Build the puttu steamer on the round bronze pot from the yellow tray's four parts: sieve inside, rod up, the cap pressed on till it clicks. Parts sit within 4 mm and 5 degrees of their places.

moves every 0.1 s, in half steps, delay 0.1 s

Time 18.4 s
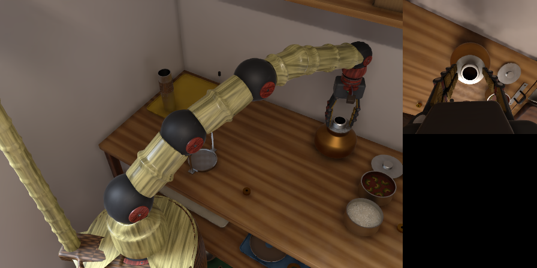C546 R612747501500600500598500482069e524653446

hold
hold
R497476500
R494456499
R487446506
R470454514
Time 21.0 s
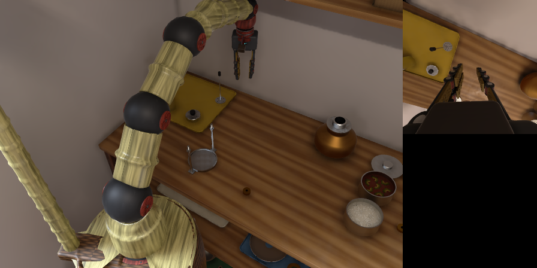C546 R528732561500600500598500482036e480635470

R420496563
R427498556
R445504540
R462506526
R480504514
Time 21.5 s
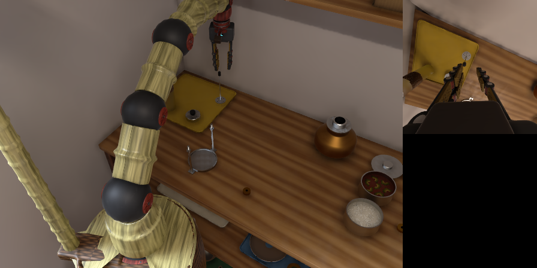C546 R508733577500600500598500482036e472641479

R491500505
R497498500
hold
hold
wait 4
R500496497
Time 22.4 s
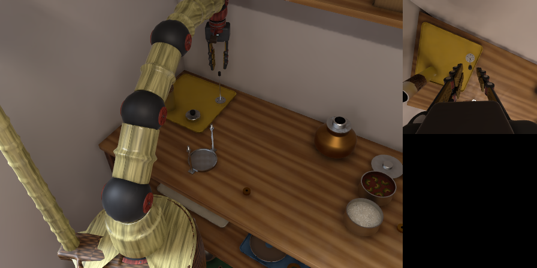C546 R506734579500600500598500482036e471643481

R502498496
hold
R500496497
hold
R499498498
R499512496
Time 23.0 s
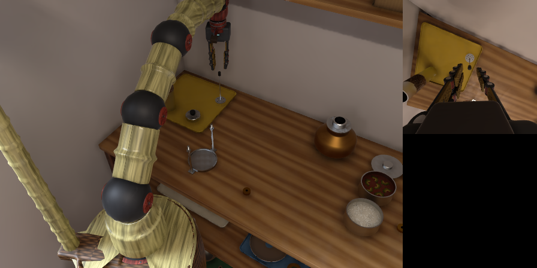C546 R506734579500600500598500482036e471643481

R499526496499502498500
R499530496
R497524497500500500464
R499514496
R500506497
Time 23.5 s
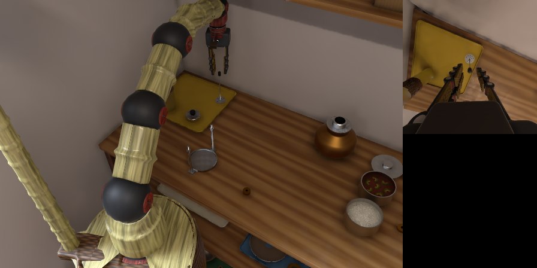C546 R506741579500600499598500482036e471645482

hold
hold
hold
hold
hold
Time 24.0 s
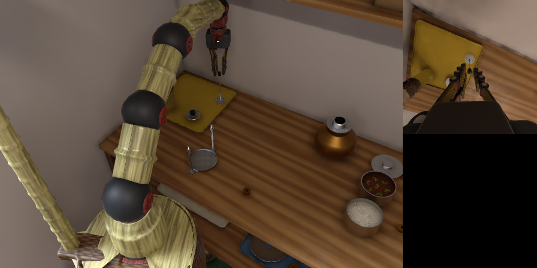C546 R506741579500600500598500482014e471645482

hold
hold
hold
R494482492502500499500
R484466487505500496500
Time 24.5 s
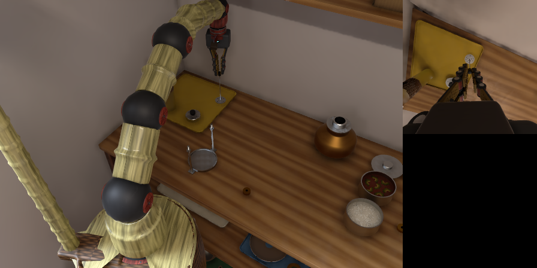C546 R506741579500600500598500482010e471645482

R464450475509500492500
R444444460515500490500
R431436453517500489500
R427430451517500489500
R429426457512500490500
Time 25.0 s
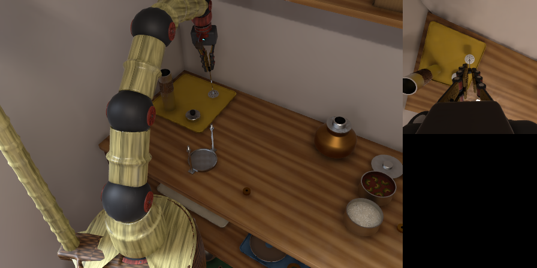C546 R494728571508599512598494481009e462627468

R431422463509500492500
R435418471506500495500
R437414474503500497500
R441408481503500500500
R441406488
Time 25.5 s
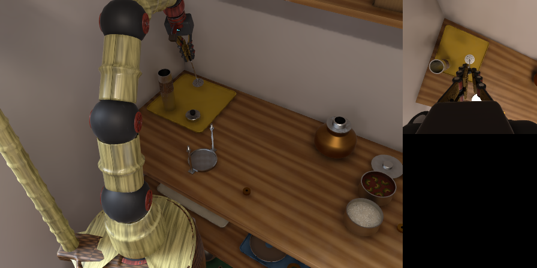C546 R476707563514597520598489481009e450611450

R439408501497500503500
R435416515494500502500
R428438520494500505500
R425464519492500506500
R435482509492500506500
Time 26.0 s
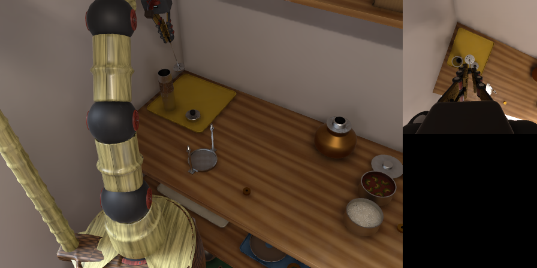C546 R458688565512598516598491481009e443607448

R449494500494500505500
R465498495497500505500
R478500492
R488500494
R495500497498500501500
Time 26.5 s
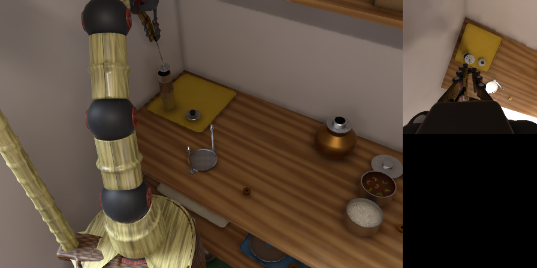C546 R447687566509599512598494481009e440609452

hold
hold
hold
hold
hold
R500496497
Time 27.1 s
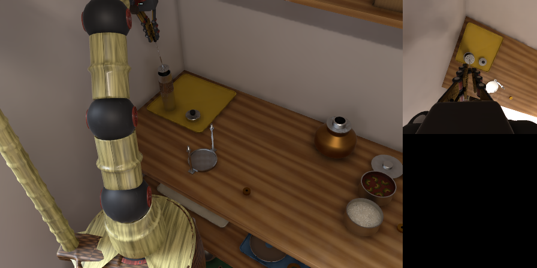C546 R446688566508599511598494481009e440609452

hold
hold
hold
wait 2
R505496496
hold
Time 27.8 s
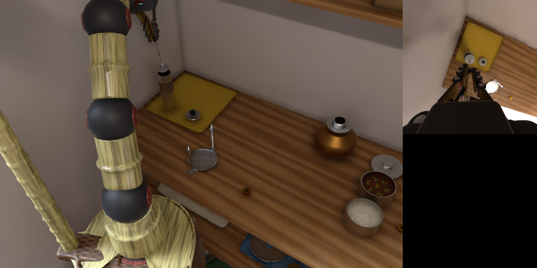C546 R446688566508599512598494481009e440609452

hold
hold
R501506504
R500514510
R499522508
R501520502
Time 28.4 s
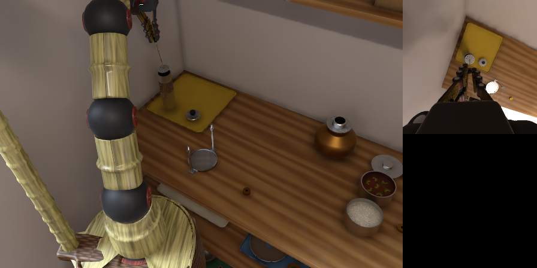C546 R446689567508599511598494481009e440611454

R502520496
R503520495
R503532497
R503546500497498503500
R507562505495498504500
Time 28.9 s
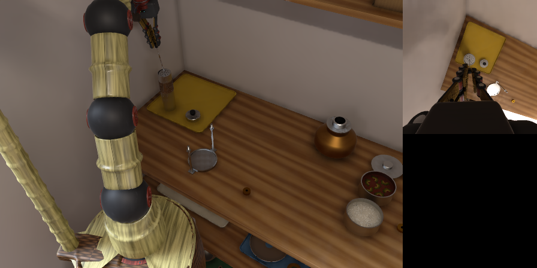C546 R446697568508599512598494481009e440612455

R510568510494500505500
R512572508492500506500
R510570510492500506500
R509572508492500506500
R509568508492500506500
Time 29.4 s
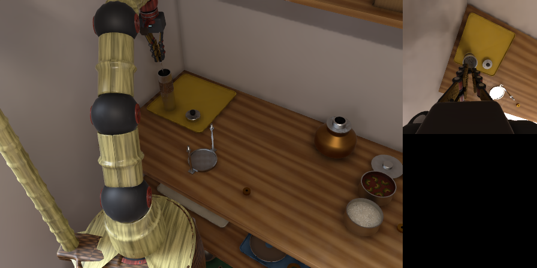C546 R448715571504600505598497482009e442620464

R508558506494500505500
R507542502
R504524499
R502510496500500500512
R502500496
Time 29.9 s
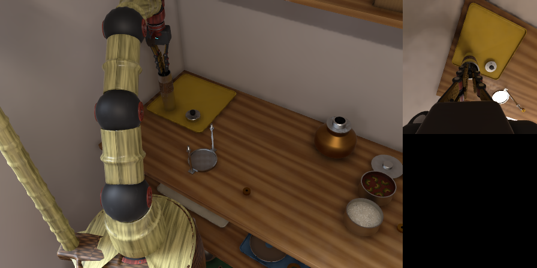C546 R449730573500600500598500482009e443627472

hold
hold
hold
hold
hold
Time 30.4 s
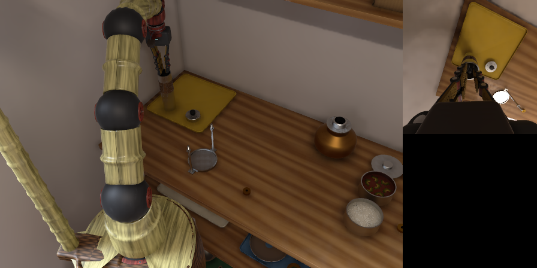C546 R449730573500600500598500482020e443627472

hold
R505482493
R514466489
R537460473
R562470452
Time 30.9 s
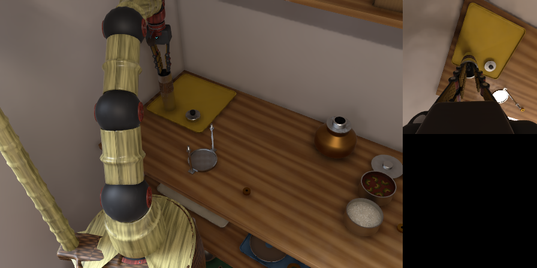C546 R450727572501600500598499482021e444626471

R579488438
R584512435500500500531
R571548445
R556576457
R536598471
